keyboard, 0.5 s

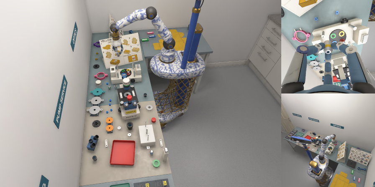R -209 1030 1418, 4 100 -4, 80 -5 -59, 19, tips 0 -18 146, 15 8 146, -15 8 146. Base. Camera 2093, 0 75 66, 100 0 0

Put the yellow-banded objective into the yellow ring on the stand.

> d69 f94 s25 k5 q27 l1 x15
